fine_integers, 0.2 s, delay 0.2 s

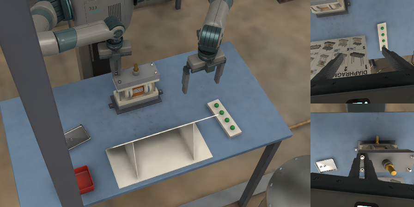R 431 -61 1080, 0 -1 -100, 18 98 -1, 12. L 700 195 1191, 0 0 -100, 0 100 0, 128. Base. Camera 1532 -394 2420, -53 26 -81, 39 92 3
43144,-6079,107950,-2898,-31269,131,1201,70038,19535,119096,23,-31399,-3,12800,0,0,0

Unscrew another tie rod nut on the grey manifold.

43144,-6062,107959,13150,-28496,-13,610,70042,19529,119100,22,-31402,-8,12800,-6,-17,-4
